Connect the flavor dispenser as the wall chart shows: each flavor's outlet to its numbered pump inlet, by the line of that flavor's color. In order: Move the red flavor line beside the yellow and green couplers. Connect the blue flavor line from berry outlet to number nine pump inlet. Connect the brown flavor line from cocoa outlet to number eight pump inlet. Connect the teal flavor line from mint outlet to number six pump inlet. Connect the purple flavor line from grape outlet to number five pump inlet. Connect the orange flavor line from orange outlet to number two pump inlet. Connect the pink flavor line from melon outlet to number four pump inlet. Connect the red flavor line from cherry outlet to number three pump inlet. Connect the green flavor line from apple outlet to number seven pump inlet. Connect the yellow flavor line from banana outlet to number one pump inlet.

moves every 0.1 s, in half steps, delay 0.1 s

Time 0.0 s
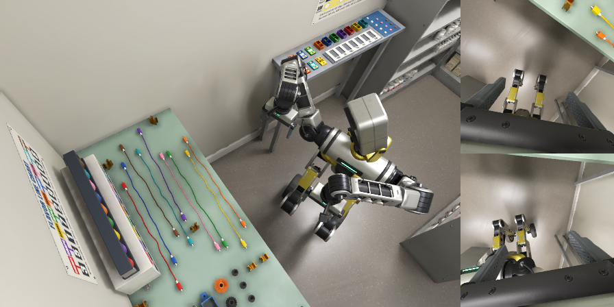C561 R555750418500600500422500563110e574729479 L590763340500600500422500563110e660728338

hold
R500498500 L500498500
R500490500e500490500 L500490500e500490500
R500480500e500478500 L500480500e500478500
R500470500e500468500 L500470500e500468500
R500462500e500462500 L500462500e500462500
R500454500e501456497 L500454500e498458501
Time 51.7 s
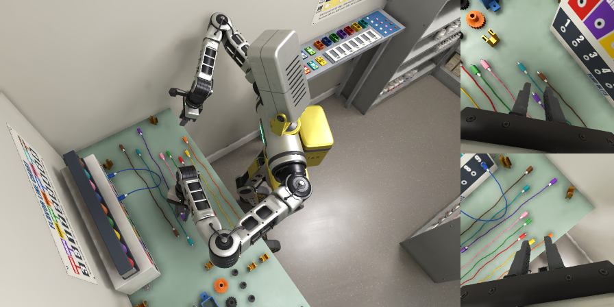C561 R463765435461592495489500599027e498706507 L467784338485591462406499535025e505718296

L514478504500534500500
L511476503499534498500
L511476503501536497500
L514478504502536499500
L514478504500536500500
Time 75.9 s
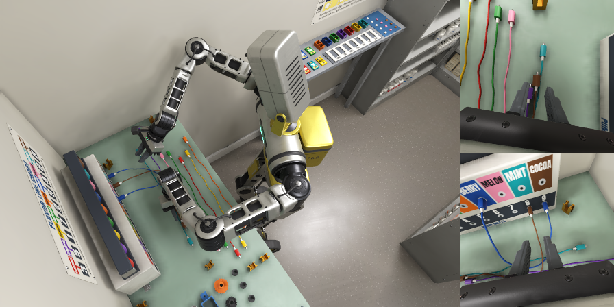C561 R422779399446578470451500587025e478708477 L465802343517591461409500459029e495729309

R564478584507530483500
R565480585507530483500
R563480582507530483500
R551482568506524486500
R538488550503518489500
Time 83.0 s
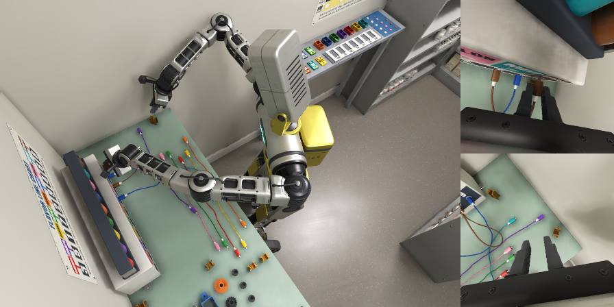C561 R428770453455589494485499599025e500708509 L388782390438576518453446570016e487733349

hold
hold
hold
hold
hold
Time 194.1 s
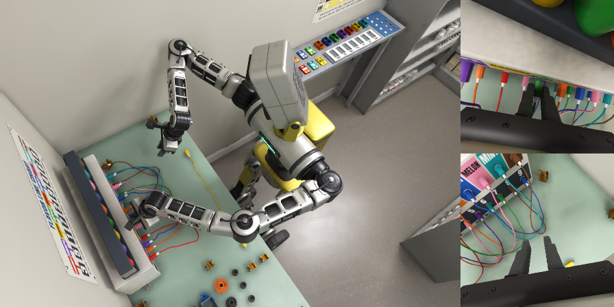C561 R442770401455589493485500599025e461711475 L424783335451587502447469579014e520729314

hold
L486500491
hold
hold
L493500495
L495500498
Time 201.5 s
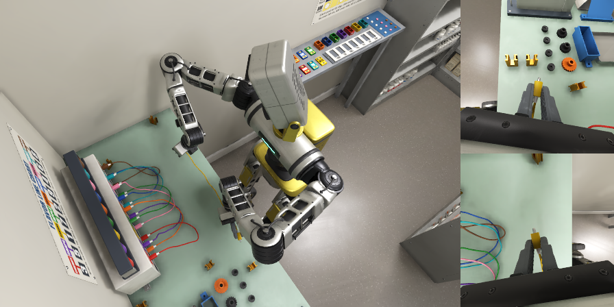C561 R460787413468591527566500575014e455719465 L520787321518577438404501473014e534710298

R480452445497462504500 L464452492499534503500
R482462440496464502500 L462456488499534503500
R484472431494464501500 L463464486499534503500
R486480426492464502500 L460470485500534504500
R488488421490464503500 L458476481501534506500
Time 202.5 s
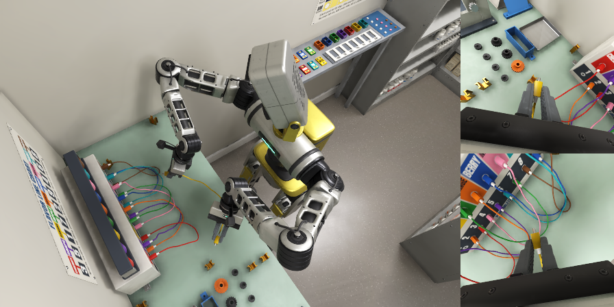C561 R453774378458590490505513599014e452711450 L500770314473576441406493533014e548696291

R490494417490464498500e498498470 L457484478504534507500
R490494417490464498500 L458484479503534505500
R490494417489464497500 L459486478505534504500
R489496420489464497500 L460486480505532504500
R489498418489464497500 L467488484503526505500
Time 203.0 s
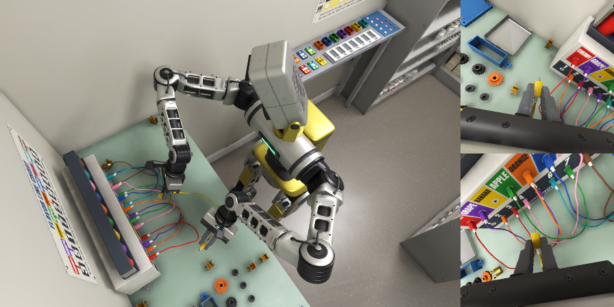C561 R450773353468589467470523592014e452712441 L488766307451576458424486563014e561697284

R487500419491466496500 L476490488502520504500
R478512424491470496500
R466526432494478497500 L497498499
R460540449496488497500
R458544463
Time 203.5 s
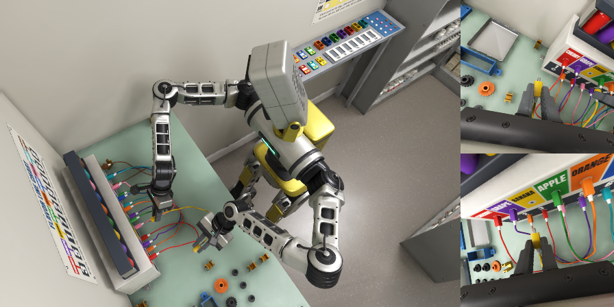C561 R443776333482587455448531580014e451718430 L483764305445576465432484571014e566698282

R462536475 L500500500
R467522481
R481510490
hold
hold
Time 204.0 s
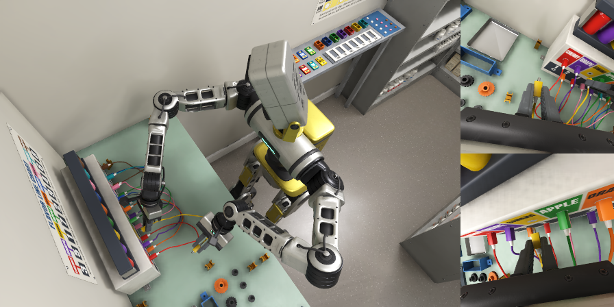C561 R436783327482587454447531579014e452724423 L483764305445576465432484571014e566698282

hold
R490500494
R483498489
R482500487
R481500490
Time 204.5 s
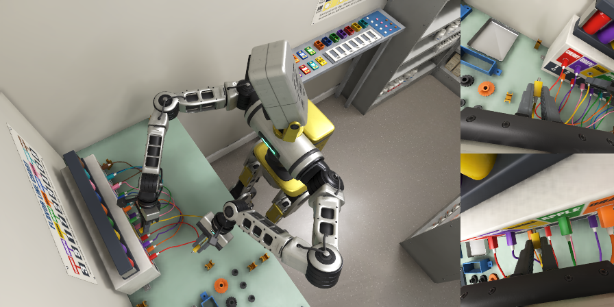C561 R434783326482587454447531579014e452724422 L483764305445576465432484571014e566698282

R481498490499500503500
R480500488
R481500490
hold
hold
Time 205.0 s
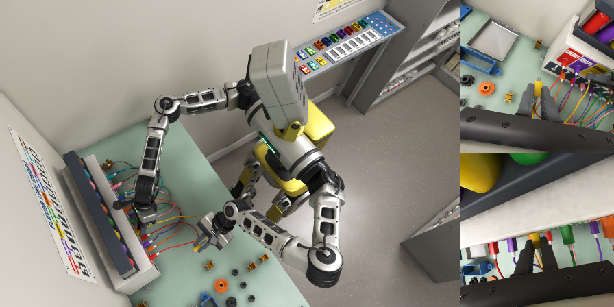C561 R431783324483588455447531579014e453725419 L483764305445576465432484571014e566698282

hold
R492498497
R495500498
R498500501
R501500502
hold
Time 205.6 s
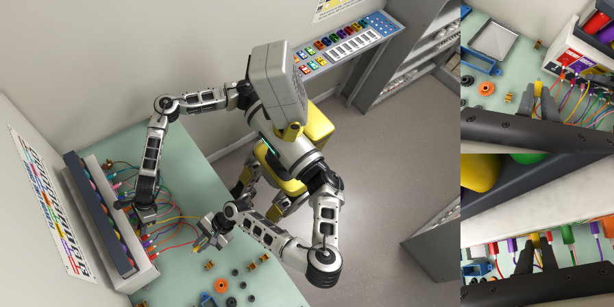C561 R431783324482587454447531579014e453725420 L483764305445576465432484571014e566698282

hold
hold
hold
R501498502500500500511
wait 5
R503490505 L490506503499504498500
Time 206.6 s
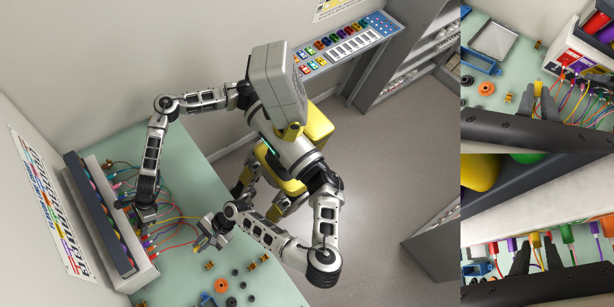C561 R431783324482587454447531579025e453725420 L483764305445576465432484571014e566698282

R507474514 L475518509495510494500
R516456530e494464532 L457534513488516490500
R529446546e493460547 L442548515485522488500
R538452564504506503500 L440556511487520489500
R541468582508514507500 L448562500491514491500
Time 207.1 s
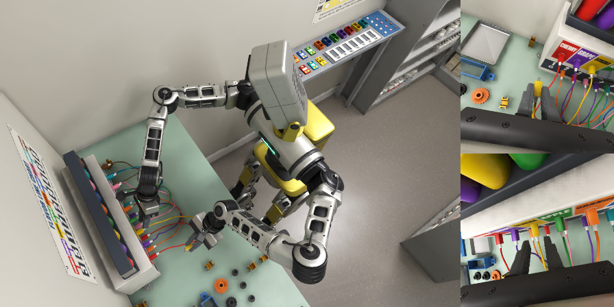C561 R435774330482587454447531579025e451719427 L475771308446577465439493579014e556700285

R536484594514522509500 L457566491494508497500
R532496600516526510500 L464568483e466538509
R532502603516526510500 L469568480
R530502604516528510500 L471568479
R530502604518528509500 L470564482
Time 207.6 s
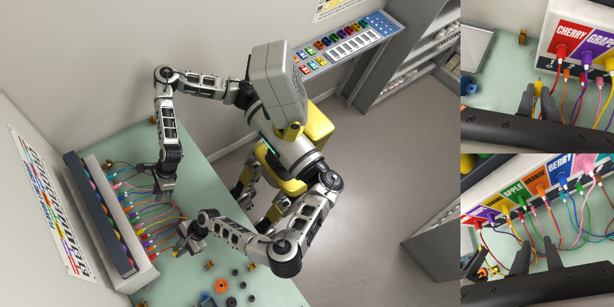C561 R445770355467589468461518590025e452711443 L463789305447577465445500583014e544710289

R532502603520528508500 L467558488
R526502593517524507500e509484527 L467544497
R520502573514520506500 L467528506
R513502547511514503500 L468516512
R507502521 L470512516
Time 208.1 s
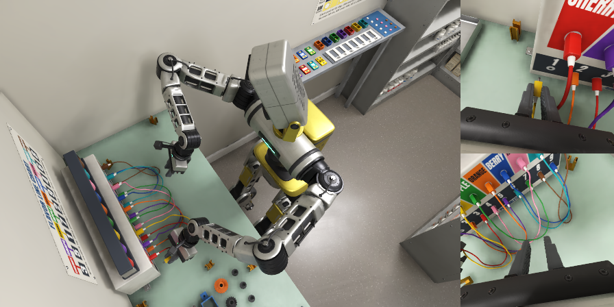C561 R451770378456589488480504598025e454708453 L455802303447577465445500583014e536721293

L475508513
hold
R500500500
hold
hold
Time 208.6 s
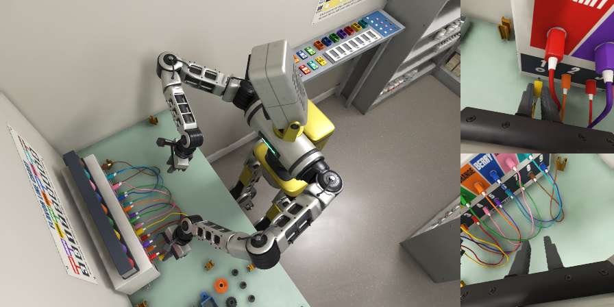C561 R453770383455589493485500599025e454707453 L450804305447577465445500583014e533723296

L493498495
L485496490
L485498488
L485498490
L486500491
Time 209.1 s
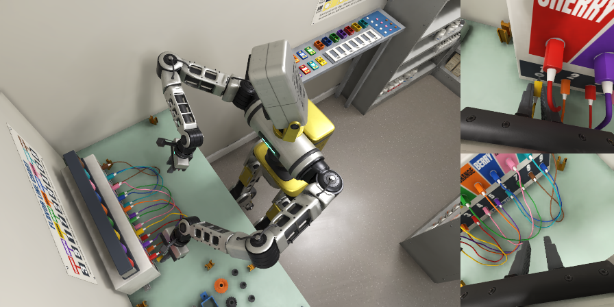C561 R453770383455589493485500599025e454707453 L447803304447577465445500583014e532723297

L486500491
L483498489
L482498487
L483498489
hold
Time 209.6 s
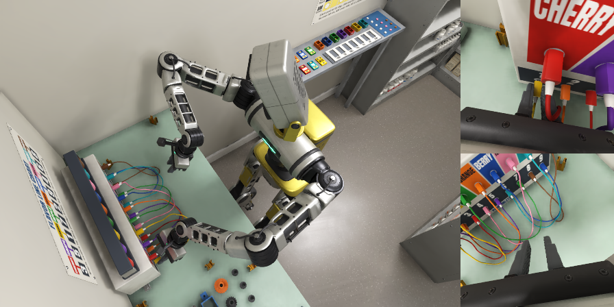C561 R453770383455589493484500599025e454707453 L445804302448578465445500583014e531724298

hold
hold
hold
L494498497
L497498499
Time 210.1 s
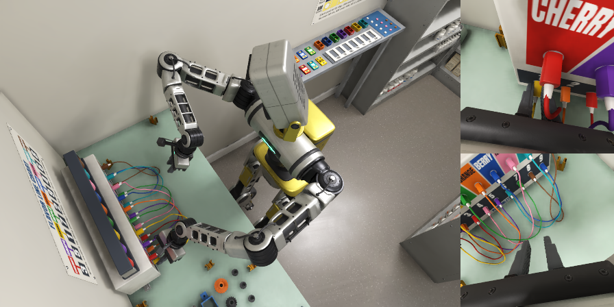C561 R453770383455589493484500599025e454707453 L445804302447577464445501583014e531724298

L504498503
L507498505
hold
hold
hold
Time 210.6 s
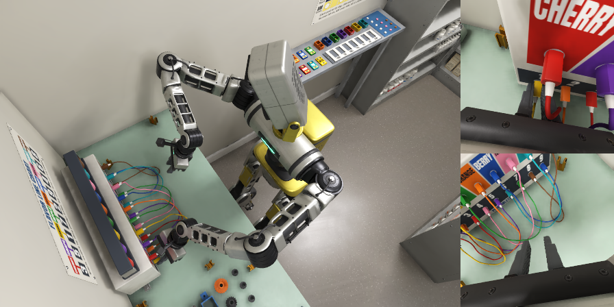C561 R452770383455589493485500599025e454707453 L445804302446576464445500583014e531724297

L505498504501500497511
hold
hold
hold
R500498500500494500517 L507494501
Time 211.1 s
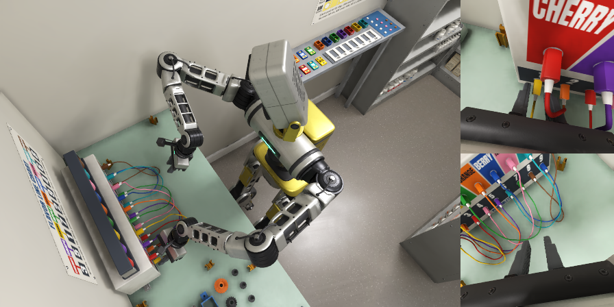C561 R453770383455589493484500599025e454707453 L446803303447577465445500584025e531724297

R504494500498486501500 L522478504
R508488503499476503528 L539458509
R508482503500468504500 L554444517
R510480502498464505526 L564436523e538438478
R511482503497464504500 L570432526e542438480
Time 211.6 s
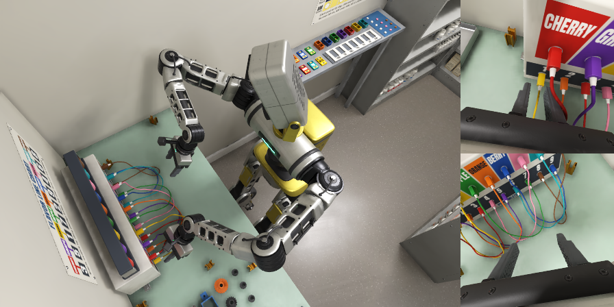C561 R454768383455588485468500595069e455708458 L453795305447577465445500583025e537717293

R509486504499468503514 L576440521503496496504
R508488503499474503500 L585452512508494489500
R504492500498484501500 L588474496512492480505
L583498486518490475500
R500500500500498500500 L576514478521488471506
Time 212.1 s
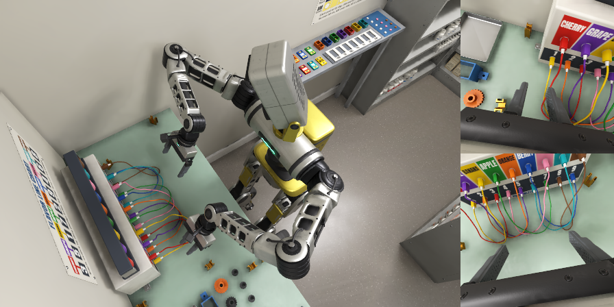C561 R456764384458587473445500583110e458709467 L474781309454582467442500581034e550703287

L574520473521488471500
R500500500 L570532474520488474504
L561548479520490478500
L542558485514492484500
L519558492
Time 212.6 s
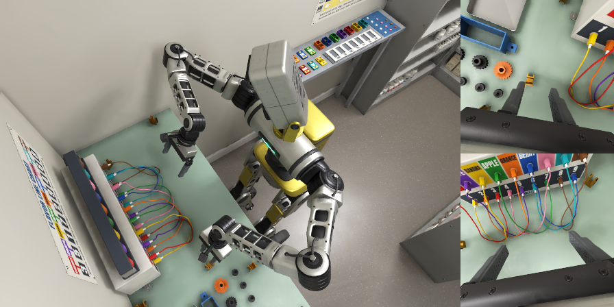C561 R456764384459587472444500583110e458709468 L493789303477595481434500575044e562706280

L504542498
L500520500
hold
hold
hold
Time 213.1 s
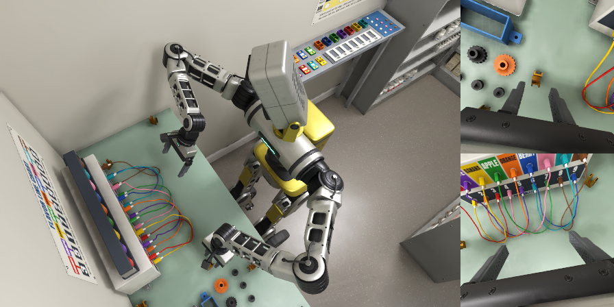C561 R456764384459587472444500583110e458709468 L496797302481597482433500574044e561711279

L495518494
L489536488
L489546488
L491546491e494536497
Re500496500 L495544496e499546494
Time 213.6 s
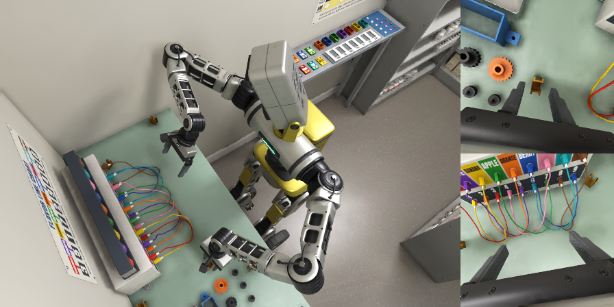C561 R456764384459587472444500583110e458709468 L494805300481597482433500574044e559714279

L499540498
L500536500
L500532500500502500500
L500518500
hold
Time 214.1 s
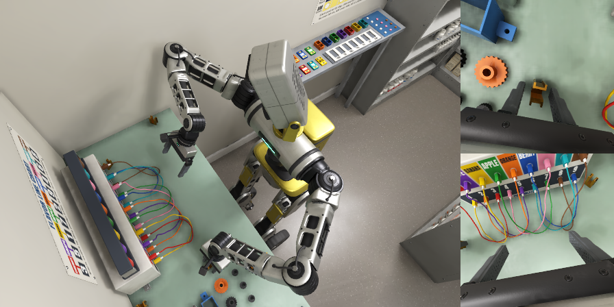C561 R456764384459587472444500583110e458709468 L494815299481597483433500574044e557723279

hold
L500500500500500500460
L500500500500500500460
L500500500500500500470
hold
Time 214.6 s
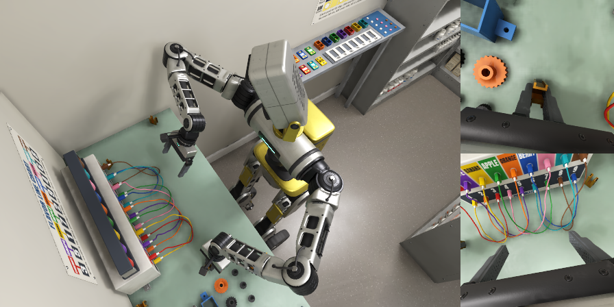C561 R456764384459587472444500583110e458709468 L494815299481597483433500575018e557724279

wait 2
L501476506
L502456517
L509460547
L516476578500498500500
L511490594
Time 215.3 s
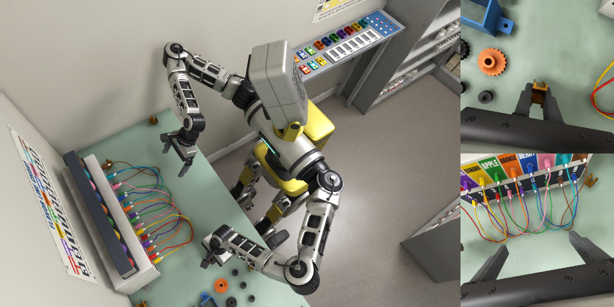C561 R456764384459587472444500583110e458709468 L495808306481597483433500574019e558720279

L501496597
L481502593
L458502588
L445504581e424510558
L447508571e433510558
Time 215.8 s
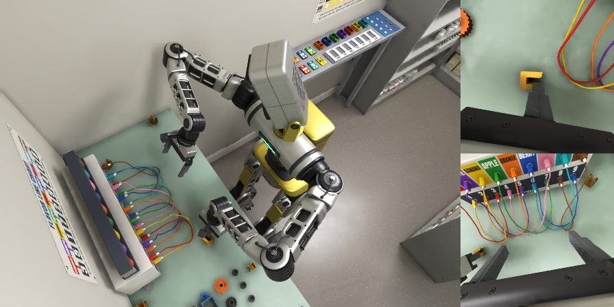C561 R456764384459587472444500583110e458709468 L490808331481597482433500574000e542722288

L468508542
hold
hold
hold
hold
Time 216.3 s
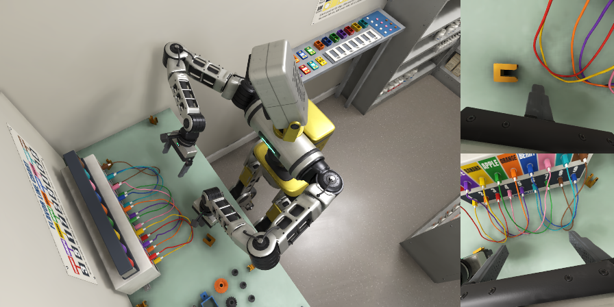C561 R456764384459587472444500583110e458709468 L485809338481597483433500574000e533724296

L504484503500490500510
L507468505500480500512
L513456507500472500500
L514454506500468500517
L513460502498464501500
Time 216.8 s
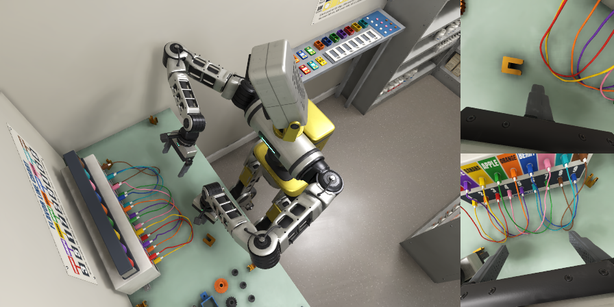C561 R456764384459587472444500583110e458709468 L487802339484597480422500562000e533721296

L510470497496464502520
L508484494496464502500
L509494491496464502504
L508498489496464500500
L507498487496464500503
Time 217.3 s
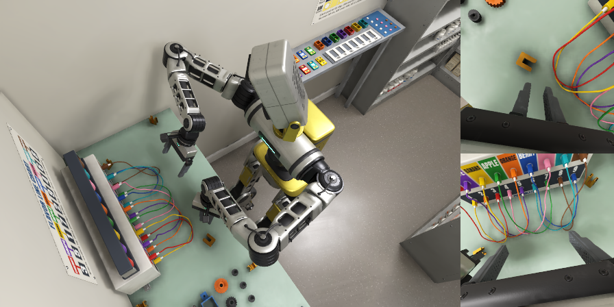C561 R456764384459587472444500583110e458709468 L489796338490596473405500533024e532718297

L509500486496464500500
L509500486496464500503
L507500487496464500500
L507498487496464500503
L507498487496464500500
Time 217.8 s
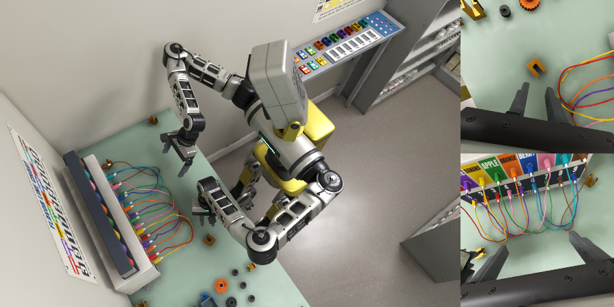C561 R456764384459587472444500583110e458709468 L491796335501594467400500499033e531719298

L507500487496464500503
L508500489496464500500
L509498486495464498503
L507498487495464498500
L507498487495464498503
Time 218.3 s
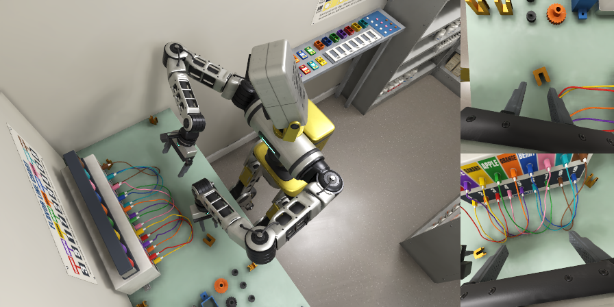C561 R456764384459587472444500583110e458709468 L493796331513593465406500465039e531720299

L507500487495464498500
L509500486496464497503
L510500488496464497500
L507500487496464497504
L505502488496464497500e500500500
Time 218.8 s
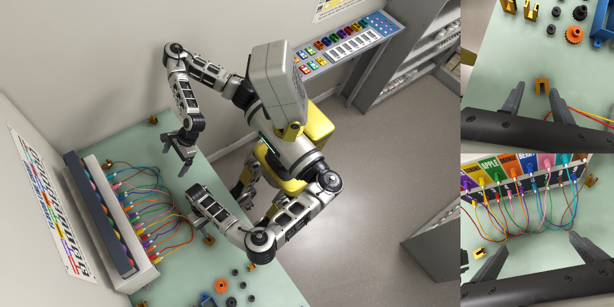C561 R456764384459587472444500583110e458709468 L496796328526591468423500436049e530721299

L504508486496468497500
L498524488498478496500
L494538489499490498500
L495528494
L496510497500500500500
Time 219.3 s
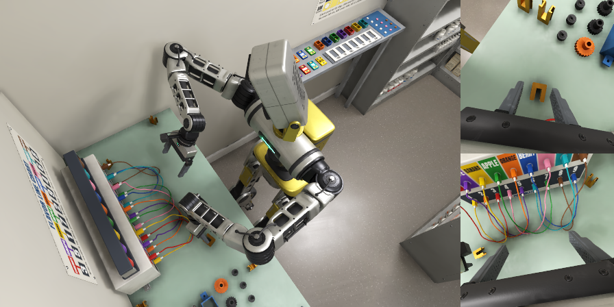C561 R456764384459587472444500583110e458709468 L495801325535590473438500421049e530724299

hold
hold
L495522498
L491546496
L493552495
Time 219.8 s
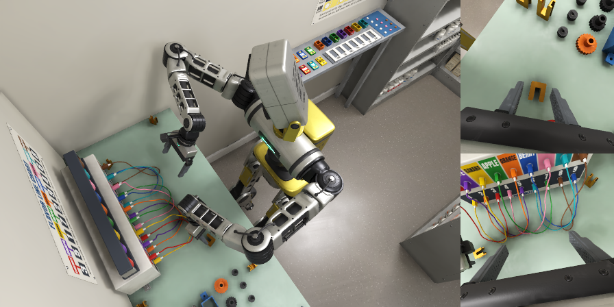C561 R456764384459587472444500583110e458709468 L494805324535590473438500421049e529726300

L495546496501500502500
L496540497
L498534501
L500518500
L500506500
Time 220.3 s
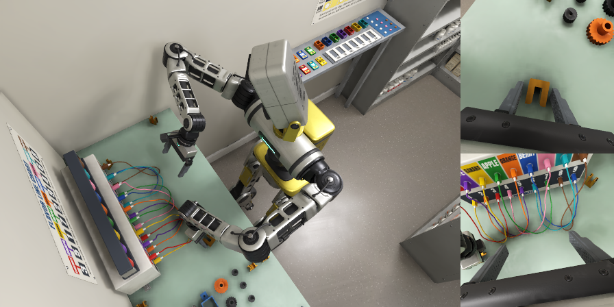C561 R456764384459587472444500583110e458709468 L493816324535590473438500421049e528734302

hold
L500500500500500500460
L500500500500500500460
L500500500500500500466
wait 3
L504478503
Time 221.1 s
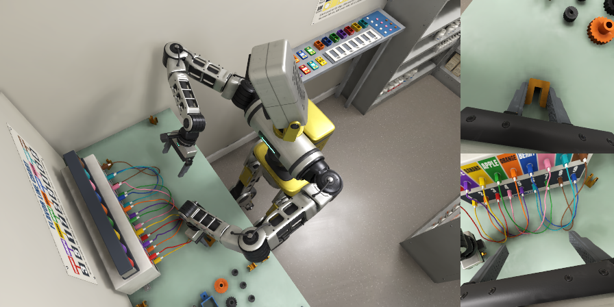C561 R456764384459587472444500583110e458709468 L493816323534590473438500421033e528734302

L505460506501500502500
L505460509507500510500
L505472513514502518500
L501484515520504526500
L500492518524504528500
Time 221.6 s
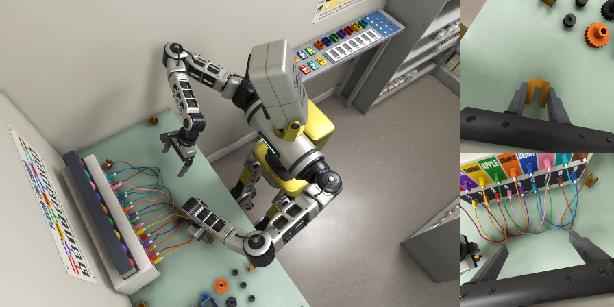C561 R456764384459587472444500583110e458709468 L494809325527594478438500422033e532729297

L500496518526504527500
L499498516526504527500
L499498516525504530500
L500496518525504530500
L499496519526504527500
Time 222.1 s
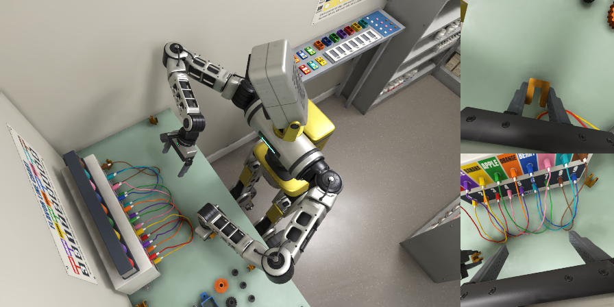C561 R456764384459587472444500583110e458709468 L494808330501600499435500424033e545729285

L498498517526504527500
L497498515527504529500
L497498515527504529500e558516476
L493502513526504527500
L490504512527504526500
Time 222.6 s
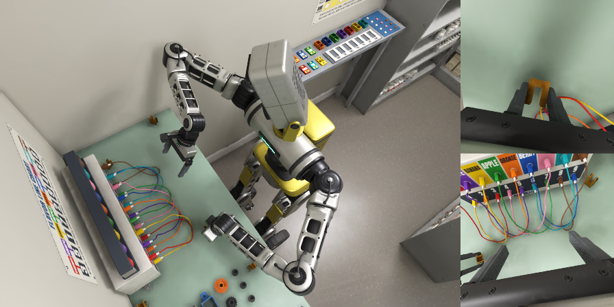C561 R456764384459587472444500583110e458709468 L494807334475594523432500427033e561734278

L487502509527504526500
L489504508526504527500
L489504510527504526500
L489504510528504528500
L488504511528504528500
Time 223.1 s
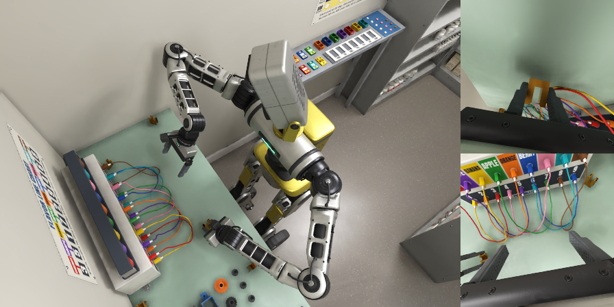C561 R456764384459587472444500583110e458709468 L491808337455576546429501430033e573741276

L487504509527504526500
L487504509526504525500
L490504507524504524500
L491508505516504518500
L491512500511502512500
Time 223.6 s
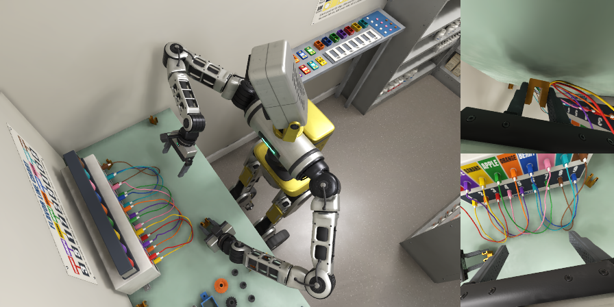C561 R456764384459587472444500583110e458709468 L488809340442553563427501432033e582756279

L493516499
L496516497
L497508499
hold
hold
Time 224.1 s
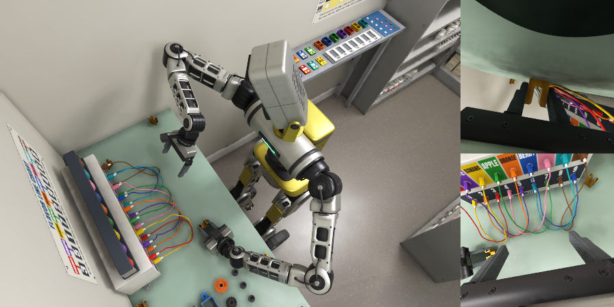C561 R456764384459587472444500583110e458709468 L486813339440544567426500433033e583763283

hold
L500500500500500500514
hold
hold
hold
